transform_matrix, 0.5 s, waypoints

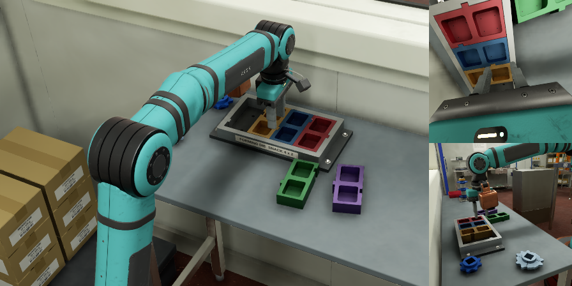R 795 130 895, 0 -1 -100, -98 -22 0, 41. Camera -314 -725 1990, 55 54 -64, 64 -76 -8
matrix: 0.215 -0.977 0.003 0.795 -0.976 -0.215 -0.005 0.130 0.006 -0.002 -1.000 0.895; gripper: 0.041

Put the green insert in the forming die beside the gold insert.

matrix: 0.290 -0.957 -0.003 0.710 -0.957 -0.290 -0.003 0.012 0.002 0.004 -1.000 0.884
